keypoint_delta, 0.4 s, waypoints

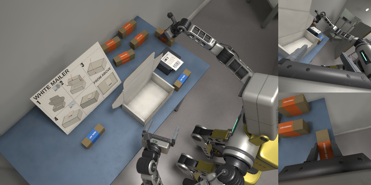R 189 1165 928, -43 82 37, 65 0 76, 38. L 139 978 276, 41 32 86, 91 -26 -33, 110. Base. Camera 1217, 3 91 41, 100 -3 0

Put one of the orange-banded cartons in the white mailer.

R527449472511499505461505447
